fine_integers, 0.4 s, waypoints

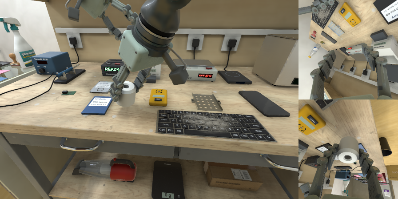R 468 102 83, 37 43 -83, -77 64 -1, 53. L 604 101 195, 13 -69 -71, 55 65 -53, 72. Camera 158 10 244, 85 9 -51, 10 -99 0
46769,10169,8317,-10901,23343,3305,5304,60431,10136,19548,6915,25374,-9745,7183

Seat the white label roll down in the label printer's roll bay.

52346,8070,11364,-9221,19740,5057,5024,60419,10140,19559,6917,25376,-9733,7184
